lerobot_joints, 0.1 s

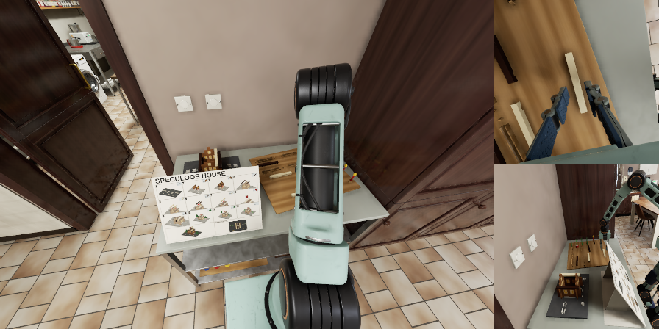R joints 12 42 -17 107 5 27 60, 467 -249 72, 1 -18 -98, -100 -4 0, 33. Torso joints 403. Base. Camera 1 122 742, 71 -11 -70, -16 -99 0
{"j1.pos": 11.5, "j2.pos": 42.5, "j3.pos": -16.8, "j4.pos": 106.7, "j5.pos": 4.7, "j6.pos": 27.5, "j7.pos": 60.3, "grip.pos": 24, "t1.pos": 402.7, "forward.pos": 0.0, "left.pos": 0.0, "turn_left.pos": 0.0}

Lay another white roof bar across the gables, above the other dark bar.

{"j1.pos": 12.4, "j2.pos": 44.9, "j3.pos": -16.1, "j4.pos": 106.1, "j5.pos": 5.1, "j6.pos": 25.6, "j7.pos": 59.8, "grip.pos": 24, "t1.pos": 402.6, "forward.pos": 0.0, "left.pos": 0.2, "turn_left.pos": 0.0}
